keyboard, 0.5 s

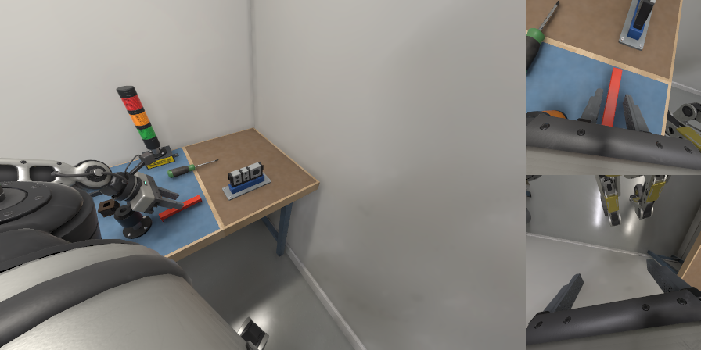R 239 141 -12, 0 100 0, -82 0 57, 110. L -264 414 344, 48 80 36, 60 0 -80, 36. Base. Head 35 42. Camera 467, 0 67 74, 100 0 0

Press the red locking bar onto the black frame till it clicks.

L> d4 f19 w3
